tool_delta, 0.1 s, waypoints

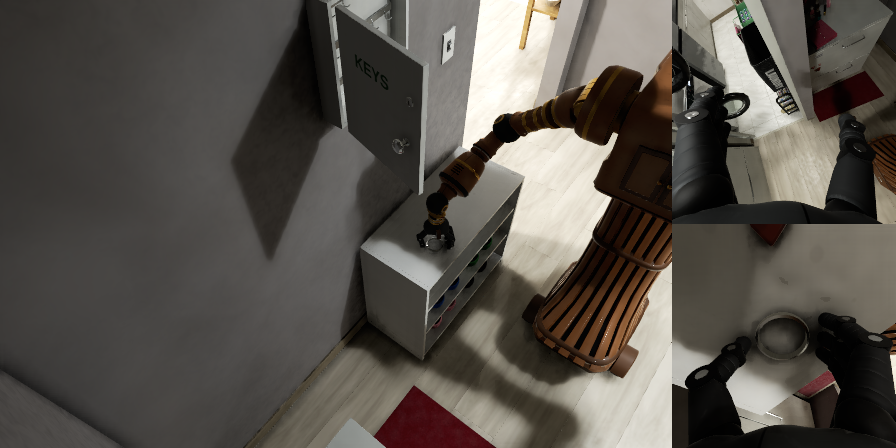R 217 1579 1136, 2 100 0, 100 -2 5, 77, tips 0 -49 145, 23 47 146, 0 47 146, -23 47 146. L 1039 734 305, -56 65 -51, -40 33 86, 126, tips 0 76 145, 23 -74 147, 0 -74 147, -23 -74 147. Camera 2216, -8 78 62, 99 10 0

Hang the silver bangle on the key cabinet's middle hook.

R499500502499500500501t500499500i500500500m500500500r500500500 L501501500
